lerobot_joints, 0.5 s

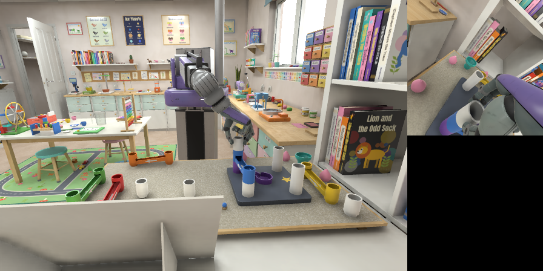R joints -21 83 75 38 -78 -86, 528 305 166, -1 1 -100, -18 98 1, 29, tips 15 25 121, 24 69 123, 6 69 122, -8 29 65, -16 31 56. Torso joints 695. Base. Camera 1247 318 415, -94 -18 -30, -18 98 -2
{"j1.pos": -20.8, "j2.pos": 82.8, "j3.pos": 75.2, "j4.pos": 37.9, "j5.pos": -78.3, "j6.pos": -85.8, "grip.pos": 31, "thumb_x.pos": 15.3, "thumb_y.pos": 25.1, "thumb_z.pos": 121.3, "index_x.pos": 24.1, "index_y.pos": 69.2, "index_z.pos": 122.9, "middle_x.pos": 5.7, "middle_y.pos": 68.8, "middle_z.pos": 122.4, "ring_x.pos": -7.7, "ring_y.pos": 28.7, "ring_z.pos": 64.6, "little_x.pos": -16.3, "little_y.pos": 30.7, "little_z.pos": 56.2, "t1.pos": 695.4, "forward.pos": 0.0, "left.pos": 0.0, "turn_left.pos": 0.0}

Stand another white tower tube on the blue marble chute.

{"j1.pos": -20.7, "j2.pos": 82.9, "j3.pos": 74.9, "j4.pos": 37.9, "j5.pos": -78.5, "j6.pos": -85.8, "grip.pos": 44, "thumb_x.pos": 15.3, "thumb_y.pos": 19.0, "thumb_z.pos": 121.4, "index_x.pos": 24.2, "index_y.pos": 75.0, "index_z.pos": 123.0, "middle_x.pos": 5.7, "middle_y.pos": 75.1, "middle_z.pos": 122.6, "ring_x.pos": -7.5, "ring_y.pos": 29.1, "ring_z.pos": 64.6, "little_x.pos": -16.6, "little_y.pos": 30.7, "little_z.pos": 56.4, "t1.pos": 695.1, "forward.pos": -0.1, "left.pos": 0.2, "turn_left.pos": 0.0}
